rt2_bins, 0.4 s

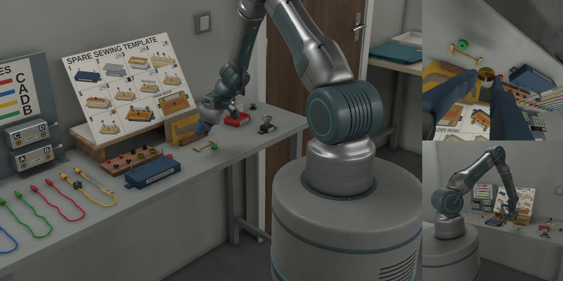R 676 11 104, 41 33 -85, -47 88 12, 31. Camera -683 747 832, 78 -45 -44, -52 -86 -4

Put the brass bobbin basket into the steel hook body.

0 141 53 129 128 128 86 194
